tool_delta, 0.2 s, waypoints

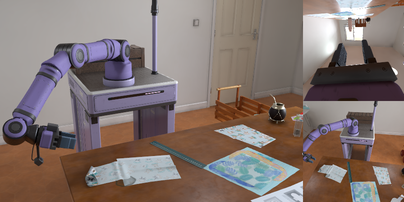R -289 461 910, 91 31 25, -31 14 94, 42. Camera 1397, 0 32 95, 100 0 0

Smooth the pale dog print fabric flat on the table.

R506500517485513482495
